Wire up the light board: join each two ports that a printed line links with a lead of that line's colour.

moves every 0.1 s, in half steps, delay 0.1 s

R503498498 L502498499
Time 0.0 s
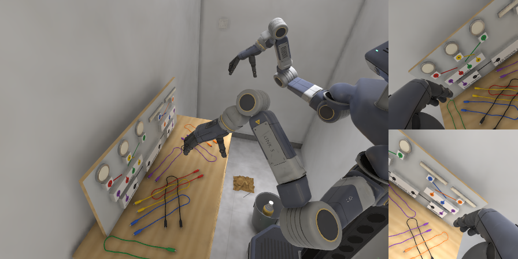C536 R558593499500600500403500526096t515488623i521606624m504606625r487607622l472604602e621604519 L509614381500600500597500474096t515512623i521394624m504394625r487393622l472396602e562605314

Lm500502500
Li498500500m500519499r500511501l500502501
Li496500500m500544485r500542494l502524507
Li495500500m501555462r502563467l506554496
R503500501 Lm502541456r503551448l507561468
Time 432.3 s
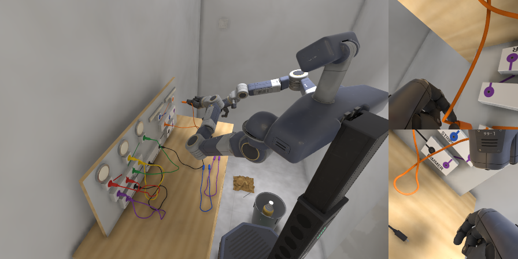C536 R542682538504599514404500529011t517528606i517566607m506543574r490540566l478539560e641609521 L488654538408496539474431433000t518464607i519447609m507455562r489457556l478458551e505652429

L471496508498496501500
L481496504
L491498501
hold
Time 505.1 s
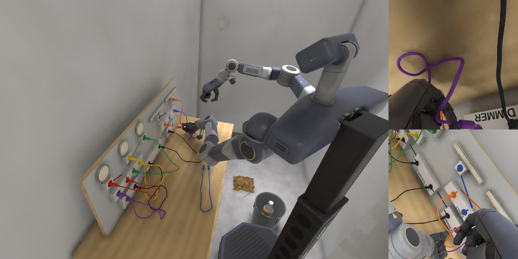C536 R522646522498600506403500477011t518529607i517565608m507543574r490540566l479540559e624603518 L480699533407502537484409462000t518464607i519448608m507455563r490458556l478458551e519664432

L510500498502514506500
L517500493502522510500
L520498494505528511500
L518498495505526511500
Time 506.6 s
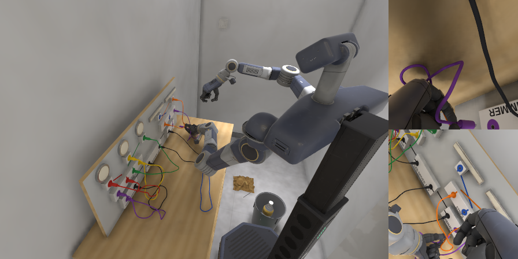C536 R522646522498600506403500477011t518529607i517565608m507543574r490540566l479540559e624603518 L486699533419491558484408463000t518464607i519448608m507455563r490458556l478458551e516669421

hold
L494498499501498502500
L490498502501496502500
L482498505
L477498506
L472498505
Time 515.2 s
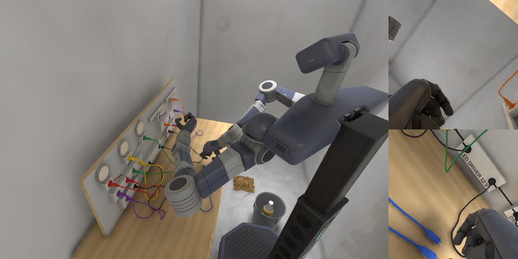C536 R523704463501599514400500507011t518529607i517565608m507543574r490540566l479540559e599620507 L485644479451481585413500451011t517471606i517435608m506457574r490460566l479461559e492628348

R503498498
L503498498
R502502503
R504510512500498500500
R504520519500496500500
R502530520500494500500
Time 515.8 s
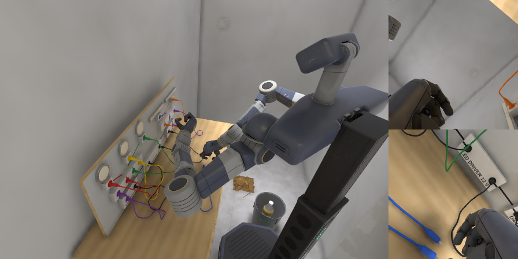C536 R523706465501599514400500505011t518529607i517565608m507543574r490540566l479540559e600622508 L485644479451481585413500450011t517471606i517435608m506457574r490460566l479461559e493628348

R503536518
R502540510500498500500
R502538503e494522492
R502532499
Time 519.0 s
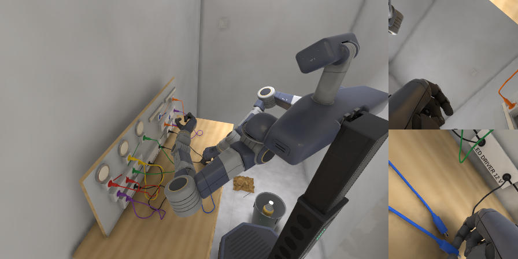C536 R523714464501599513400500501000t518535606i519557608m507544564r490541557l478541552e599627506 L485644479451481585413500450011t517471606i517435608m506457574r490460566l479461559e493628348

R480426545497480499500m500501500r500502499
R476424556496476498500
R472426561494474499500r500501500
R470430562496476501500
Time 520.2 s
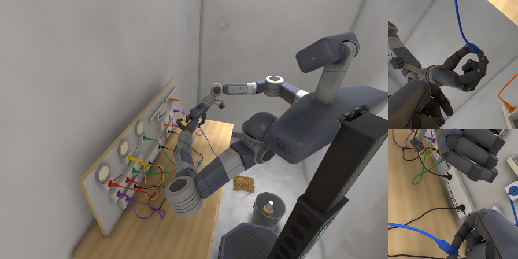C536 R505672498498600505412500453001t518535606i519557607m507545563r490543556l478542551e605615511 L488646481451481585413500450011t517471606i517435608m506457574r490460566l479461559e493632350

Rt501503499i501496498 L571556543
L571554543e524588542
L562546537499498503500e525572539
Rt500504498 L545536527e521552530
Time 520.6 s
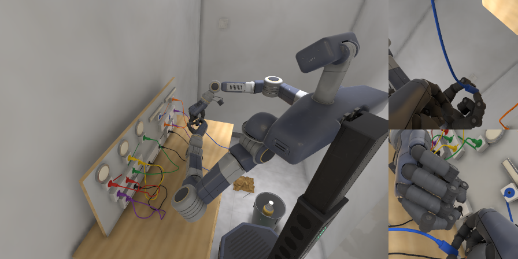C536 R504670500498600504413500451002t518534606i519557608m507545563r490543556l478542551e604615510 L503659491451481585413500450011t517471606i517435608m506457574r490460566l479461559e499654359

L530524515500500500500e515532521
L517512507e506516513
Le500504507
L503500501
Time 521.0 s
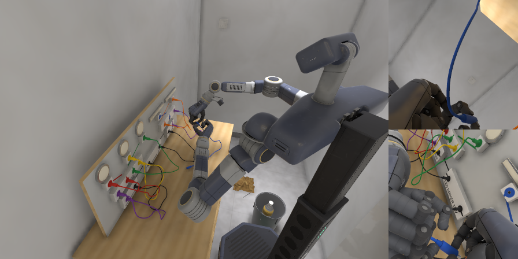C536 R504670500498600505413500451001t518534606i519557608m507545563r490543556l478542551e603615510 L508664494451480585414500450011t517471606i517435608m506457574r490460566l479461559e501659361

hold
hold
hold
hold
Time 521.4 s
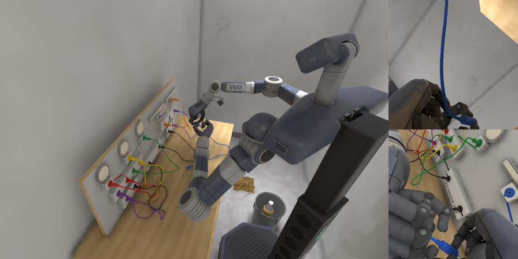C536 R504670500498600505413500451001t518534606i519557608m507545563r490543556l478542551e603615510 L508664494451480585414500450011t517471606i517435608m506457574r490460566l479461559e501659361

hold
hold
L503502501
L503506501
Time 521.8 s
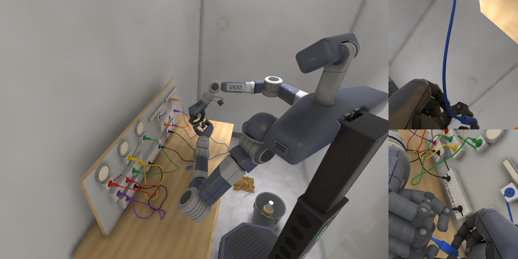C536 R504670500498600505413500451001t518534606i519557608m507545563r490543556l478542551e603615510 L508664494451480585414500450011t517471606i517435608m506457574r490460566l479461559e501659361

L501508502501498502500
L502510503t500496500i500504500
L502508503t500495500i500505500
L503504501
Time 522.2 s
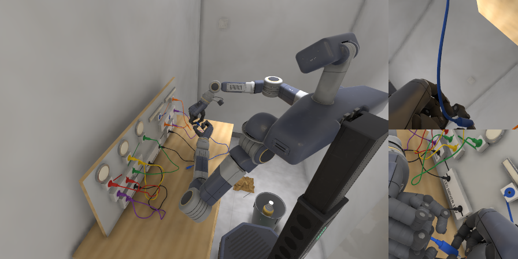C536 R504670500498600505413500451001t518534606i519557608m507545563r490543556l478542551e603615510 L508666495450480584414500449008t517469606i518436608m506457574r490460566l479461559e502661362

L502502499i501505500
L502500499502498499500t500499500i501505500
Lt500499500i501505500
Lt500498500i500505500
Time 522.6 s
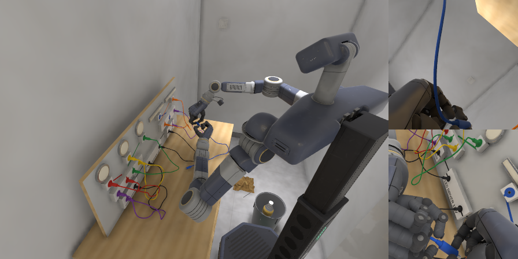C536 R504670500498600505413500451001t518534606i519557608m507545563r490543556l478542551e603615510 L507667495450480584414500448002t517466606i519441608m506457574r490460566l479461559e503661362

Lt500497500i500505500
Lt500497500i500505500
Lt500497500i500501500
Lt501498499i501504498r500500499
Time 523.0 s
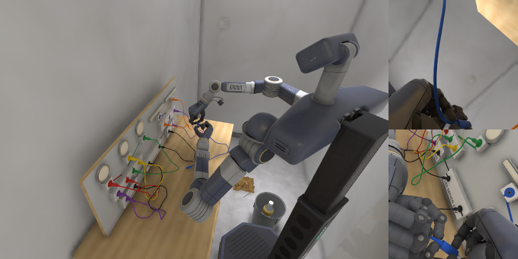C536 R504670500498600505413500451001t518534606i519557608m507545563r490543556l478542551e603615510 L507667495449479584415500448000t517464607i519446609m506457574r490460566l479461559e503661362

R504498499 Lt501493496i502508495m500500497r500500497l500499498
Lt501490494i502512493l501500497
Lt501489493i502512492m500500497r500500497l501499497
Lm500500497r500500497l501499498
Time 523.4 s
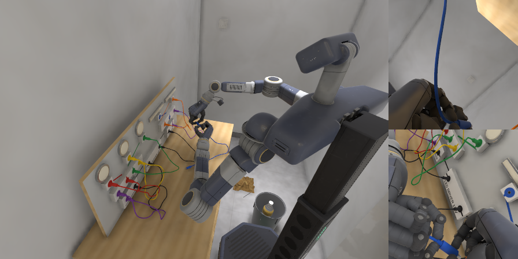C536 R504670500498600505413500451002t518534606i519557608m507545563r490543556l478542551e603615510 L507666495449479584414501448000t518463607i520446609m506457572r490460564l479461557e503661362

Rt501503499 Lm500500497r500500497l501499498
R503498501t500501500i500499499 Lt501489494m500500497r500500497l500500498
Rt500499500i500501500 Lm500500497r500500497l500500498
R503498501t500498500i500502500
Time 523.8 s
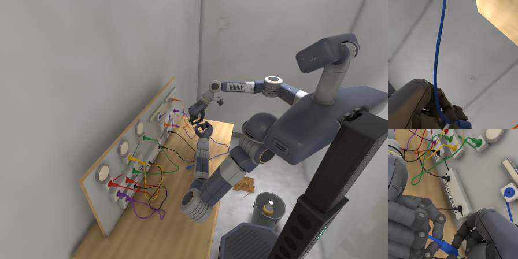C536 R504670500498600505413500451002t518534606i519557608m507545563r490543556l478542551e603615510 L507667495449479584414501448000t517463606i519446609m506457569r490460561l479460555e503661362

R503496501t500496501i500503500 Lm500500497r500499497l500499498
R503490501t500495500i500504499 Lt501492496i501509495m500500497l500499498
R501482502t499493500i498509500m500499505r500498503l500498504 Lt501495498i501506497
R499474506t499495500m500499506r500499503l500499503 Lm500499498r500499499l500499499
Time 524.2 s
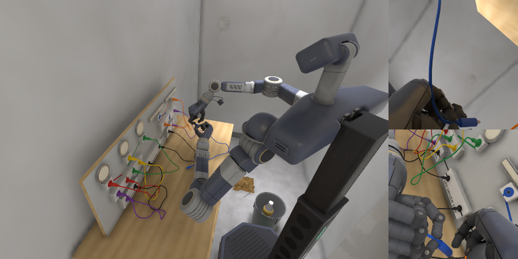C536 R503669501498600505413500451009t518529606i519562607m507545563r490543556l478542551e603614510 L507667495449479584415500448000t517463606i519447608m506456565r490459557l478459552e503661362

R497468507t499500500i499502500m500500506r500498506l501498506e490480492 Lt501495497
R500472507t500502500i500499500m500500506r500499504l501500503 Li501506496m500499499r500499499
R505478507m500499505l500500503
R517478510500502500500r500500502l500500502
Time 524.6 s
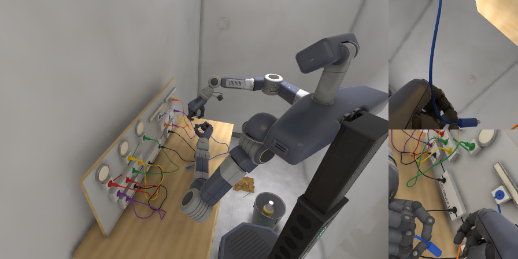C536 R503664502498600505413500451013t517527606i517566608m507544570r490541562l479540556e602611509 L507667495449479584415500448000t517463607i519447609m506455563r490458556l478458551e503662362

R533472516500508500500r500500502 Lr499499499
R555468523501512502500m499500501r500500502
R573468527501516502500r500500502l501500501e579470533 L504498499499500503500
R590476525503520501500 L502500503496498505500
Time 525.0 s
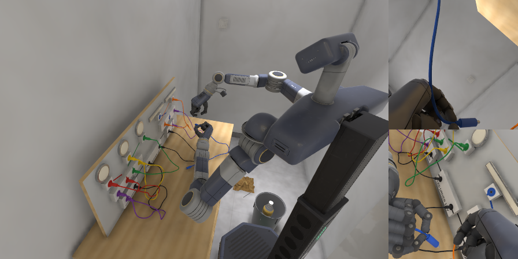C536 R509658506497600505411500455011t517528606i517566608m506543574r490541564l478540558e610608513 L507667495449479584415501448000t517463606i519448608m506455563r490458556l478458551e503662362

R600486518503524501500l500500501 L499500506493496507500
R598502500503524501500r500499501e602468517 L495500511489492512500
R590514482503524501500e587462506 L491500516483486517500
R578532458503524501500e565456496 L489498522476482522500
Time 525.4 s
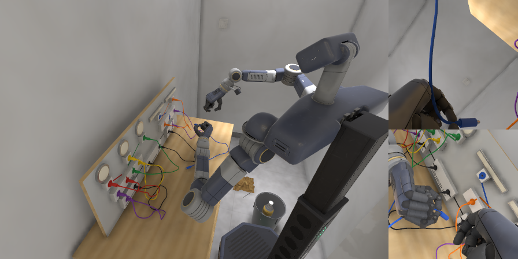C536 R531656509498600508404500473011t517528606i517566608m506543574r490540566l478540559e636598519 L506667497447481583417490444000t517463606i519448608m506455563r489457556l478458551e506665364

R569546438503526501500 L484500526469478526500
R561556423503526501500e515458487 L482500530466474528500t501494497i501507496
R557560417502524499500e501490497 L480502531463472528500
R554562413502524499500e486520507 L479506529459472526500t502493496e546540590
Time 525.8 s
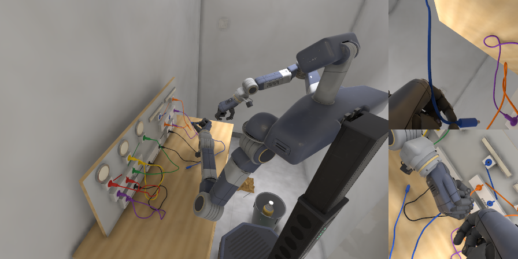C536 R546666496499599511400500492011t517528606i517566608m506543574r490540566l478540559e642590517 L502667503436488576433462437000t517463606i519448608m506455563r489457556l478458551e521679376

R551560419503524501500 L479508529458470524500t502491496i502509495e503512593
R540550431503520501500 L480506531460468523500t502490495i502510494e470488597
R530538445503516501500 L478500532460468523500t502489494
R523526462502512499500 L478500532460468520500t502488493i503512492
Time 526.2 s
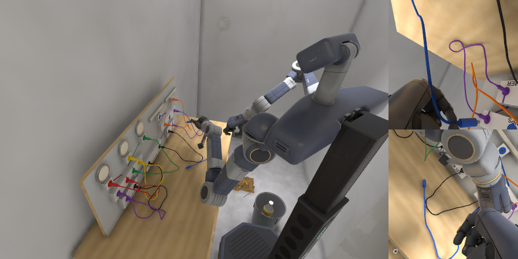C536 R556678480501599513400500507011t517528606i517566608m506543574r490540566l478540559e637600520 L496669510422496562456432441000t517463607i519448609m506455563r489457556l478458551e517678397

R516516474500508500500 L478500532461468517500t502490494i502510493r500499500
L474504533464472515500t502491495i502509494
R504500495 L468510532472478512500t501494497i501506496
L462516529479484508500
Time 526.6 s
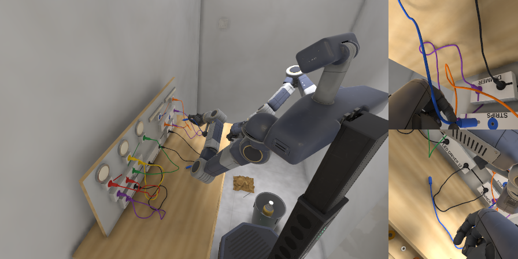C536 R558682476501599513401500512011t517528606i517566608m506543574r490540566l478540559e635604520 L490670517410500544478413455000t517463606i519448609m506455563r490457556l478458551e510667417

L457520525486490505500
L458520520492494503500
L463518513
L475512510
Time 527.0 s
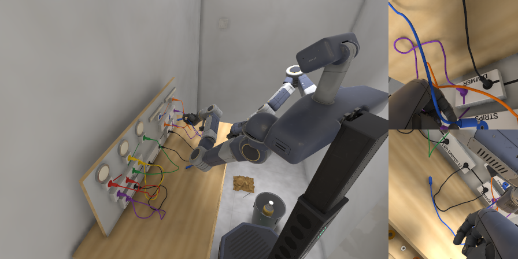C536 R558682476502599513401500512011t517528606i517566608m506543574r490540566l478540559e635604520 L481675522407501537484409462000t517463607i519448609m506455563r490457556l478458551e510663423

L486508505
R502500499 L494504502
hold
hold
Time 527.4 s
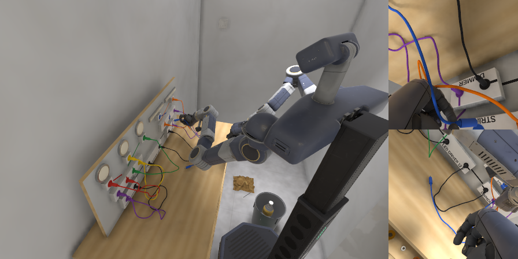C536 R558682476502599513401500512011t517528606i517566608m506543574r490540566l478540559e635604520 L478677523407501537484409462000t517463607i519448609m506455563r490457556l478458551e509663423

hold
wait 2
R499500496 L501498494
hold
hold
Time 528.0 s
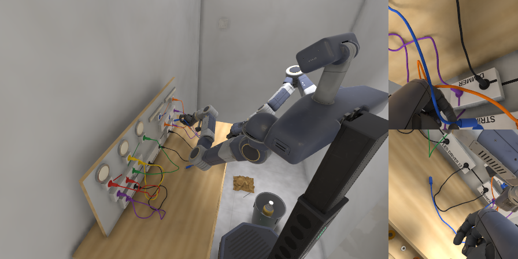C536 R558682475502599513401500512011t517528606i517566608m506543574r490540566l478540559e635604520 L477677523407501537484409462000t517463607i519448609m506455563r490457556l478458551e509663423

hold
L503500498501506502500
L506500498502514506500
L511500495505526511500
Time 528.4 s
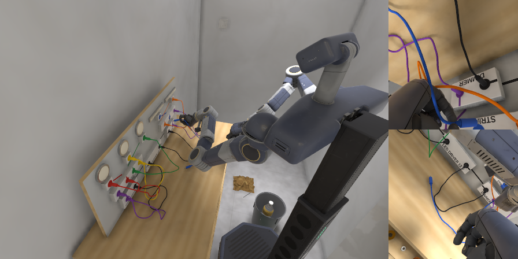C536 R558682476502599513401500512011t517528606i517566608m506543574r490540566l478540559e634604520 L478677523409499542484409463000t517463607i519448609m506455563r490457556l478458551e509664420

L515498494506536515500
L517498493507540517500
L515498494506538515500
L511500495504530512500
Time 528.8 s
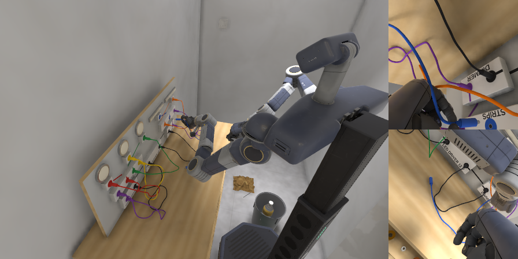C536 R558682475502599513401500512011t517528606i517566608m506543574r490540566l478540559e634604520 L482676523425487565484409463000t517463607i519448609m506455563r490457556l478458551e507669408

L508500497503520508500
L506500498501510504500
hold
hold
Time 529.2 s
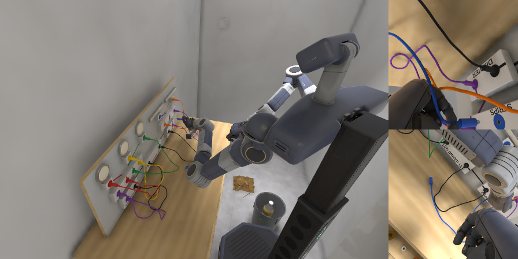C536 R558682475502599513401500512011t517528606i517566608m506543574r490540566l478540559e634604520 L483676523432484571484408464000t517463607i519448609m506455563r490457556l478458551e506669404

hold
hold
L496496501501488497500
L490496502501480494500
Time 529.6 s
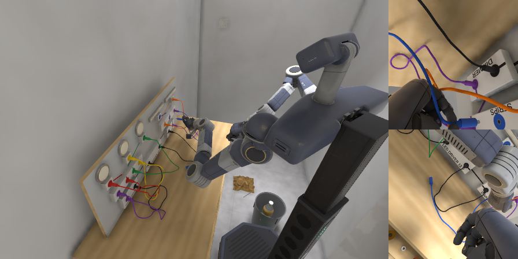C536 R558682475502599513401500512011t517528606i517566608m506543574r490540566l478540559e634604520 L482676523429484569484408463000t517463607i519448609m506455563r490457556l478458551e507669405

L483498504499484496500
L477498506
L473498507
L472498505
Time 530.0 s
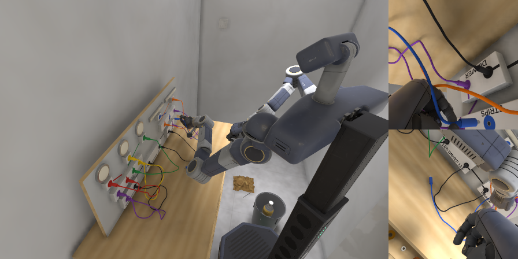C536 R558682476502599513401500512011t517528606i517566608m506543574r490540566l478540559e634604520 L477676524424486564485409462000t517463607i519448609m506455563r490457556l478458551e506667409

L478498503
L485498503
L490498502
L488498501
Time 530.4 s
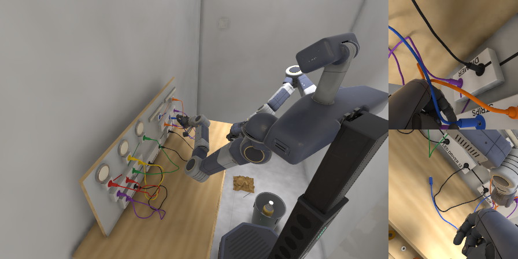C536 R558682475502599513401500512011t517528606i517566608m506543574r490540566l478540559e634604520 L473676526424486564485409462000t517463607i519448609m506455563r490457556l478458551e505666409

L486498500
L480498499
L476498500t502492497i502508496
L470498499t502491496i502509495
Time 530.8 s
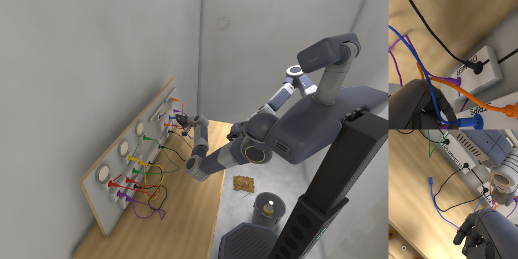C536 R559682475501599513401500512011t517528606i517566608m506543574r490540566l478540559e635604520 L472676526425486565485409462000t516463606i519447608m506455563r490457556l478458551e504665410

L464500498t502490496i501510495
L458498495501498502500t502489495i500511494
L468496496t503488494i501512493
L462494495
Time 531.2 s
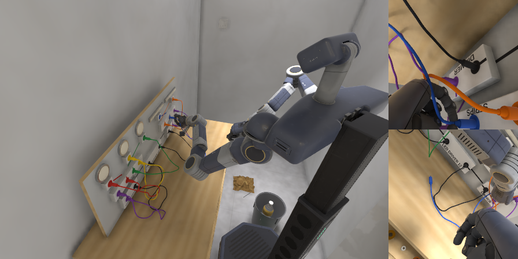C536 R559682476501599513401500512011t517528606i517566608m506543574r490540566l478540559e635604520 L470676527425486565484409462000t514462606i520448606m506455563r490457556l478458551e504665410

L464494493
hold
hold
hold
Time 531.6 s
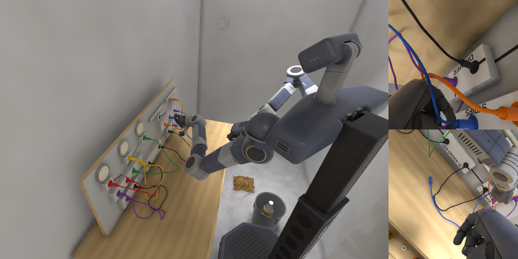C536 R559682476501599513401500512011t517528606i517566608m506543574r490540566l478540559e634604520 L470676527425486565484409462000t514462605i519448605m506455563r490457556l478458551e503664410

hold
L478494493
L488494494
L497496495
L502496496
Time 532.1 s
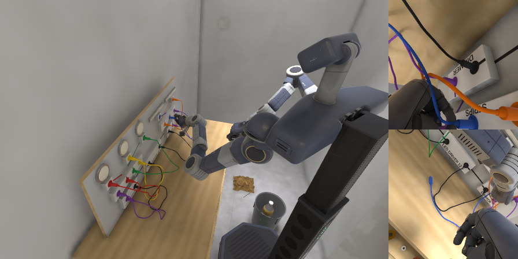C536 R558682476501599513401500512011t517528606i517566608m506543574r490540566l478540559e634604520 L470676527425486564485409462000t514462606i519448606m506455563r490457556l478458551e504665410

L502496496
hold
hold
R506498505504498499500 L501496494t504492496i501507496m500500501r500500501
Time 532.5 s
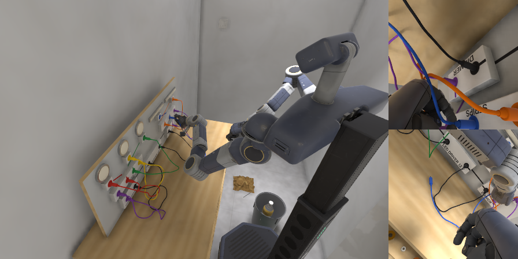C536 R558682475502599513401500512011t517528606i517566608m506543574r490540566l478540559e634604520 L470677527424486564485409462000t514462606i519449607m506455563r490457556l478458551e504665410

R512496514512496499500 L501496494t502503502i499493500m500501505r500501502l500500502
R518492526519492499500 L503498493t500517503i497478501m500501510r500501505l501503505
R526490538525488497500e524464496 L505498494t500522502i496473501m500500507r500502505l501503507
R535488554533484499500e537456494 L513500494t499518499m500500503r500501504l501502506
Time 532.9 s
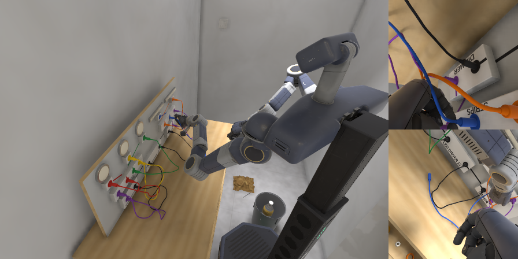C536 R560681479501598521400500509011t517528606i517566608m506543574r490540566l478540559e636602520 L470676527425485564485409462000t516465607i519442607m506457568r490458558l478459553e504665410

R544486567540480499500 L523500494t499510499m500500503
R550486575546478500500 L540500494t500504500r500500502
R552486578548476503500 L557502494t501502500r500500502l500500501
R553486580548476506500e606510485 L575502492m500500501r500500502
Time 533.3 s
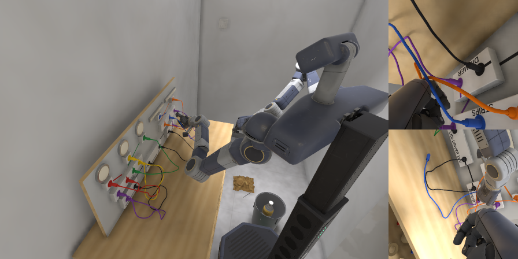C536 R570677497496585552400500492011t517528606i517566608m506543574r490540566l478540559e652593518 L477676525425485564485409462029t515483607i516423608m506457574r490459563l479461559e507668409

R553486580546476507500e631536475 L588504490r500500502
R554488577546478510500e641550461 L592504492502496499500
R549488573544480511500e627548448 L588504493504490495500t500496500i501504500r500501502
R541490562538482510500 L573504493508482490500t501488500i502512500r500501501
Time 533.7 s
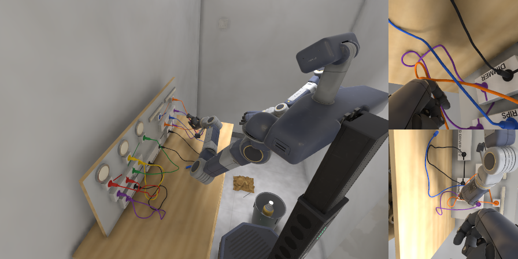C536 R580674513482565573403500477011t517528606i517566608m506543574r490540566l478540559e674599513 L493677524424485563485409462029t516484607i516423608m506457574r490459565l478461560e512671411

R531492549530486508500 L557504494510476486500t500497499i501503499
R521494534519490506500 L541502493514468478500t500499500i500502500
R512494521512494504500 L529500492517460471500t501495500i500504500
R506496508507496503500 L520498491517456469500t500500499i501506499m500500499r500500499l501500499
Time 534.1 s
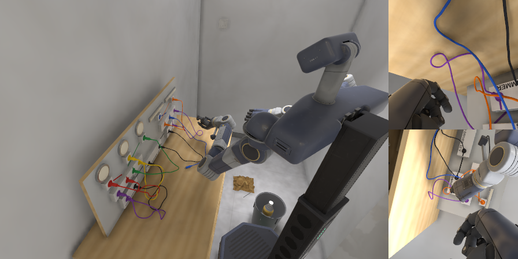C536 R587672526470545584406500466011t517528606i517566608m506543574r490540566l478540559e695609500 L506679522411492544482415450021t517478607i517429607m506457574r490460566l478461560e521672421

L518498490519456467500t500499500i500502500m500500501r501500500l501500500
L516496491519458465500t500498500i500502500m500500501r500500501
L513496491520460462500m500500501r500500501
L513494491520462462500i500500501
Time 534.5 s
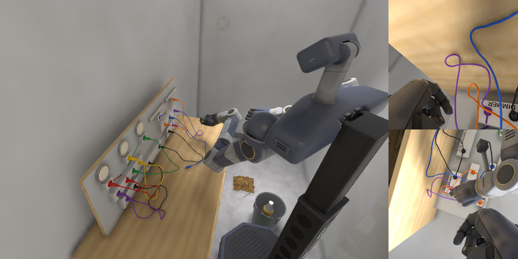C536 R587672526468544584406500465011t517528606i517566608m506543574r490540566l478540559e696610498 L510679520402513514481428433015t517474607i517433607m506457575r490460566l479461559e527669430

L512494489519464460500t501496498i501505498m500500498r500500498l500500499
L512494489520464459500t500499500i500501500m500500499r500500499l500499500
L511496488520466459500t500497499i500504499m500500499r500500499l500500499
L511494488520470459500t500501501i500498501m500500501r500500501l500500501
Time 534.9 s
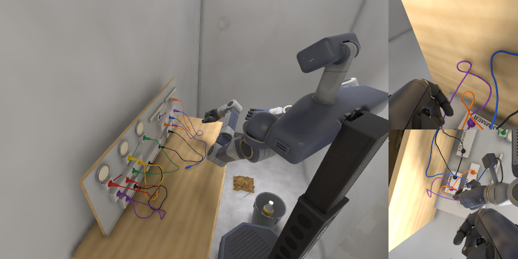C536 R587672526468544584406500465011t517528606i517566608m506543574r490540566l478540559e696610498 L513679517408538493482443420010t517471606i518436607m506457573r490460565l479461559e530668434

L508494487520474459500
L506496488516478464500
L505498489514482471500
L504496492511488480500
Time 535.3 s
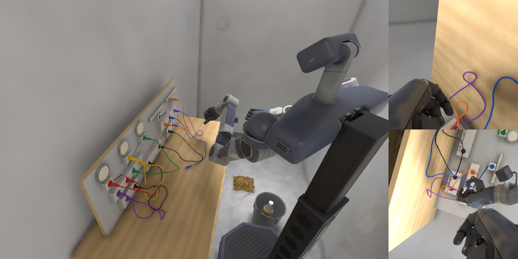C536 R587672526468544584406500465011t517528606i517566608m506543574r490540566l478540559e696610498 L516680515428567483485461409011t517472607i518435608m506457574r490460566l479461560e532668434

L501498494506494488500
L499498496503498493500
hold
hold
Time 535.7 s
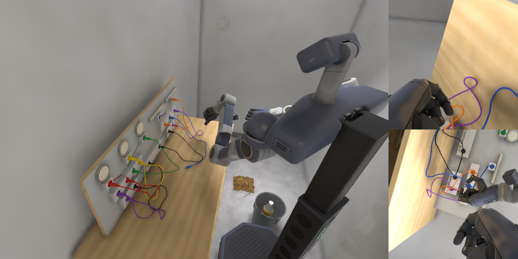C536 R587672526468544584406500465011t517528606i517566608m506543574r490540566l478540559e696610498 L517680514434573483486466407011t517472607i518435608m506457574r490460566l479461560e532669434

hold
hold
hold
R498498497 L498500497
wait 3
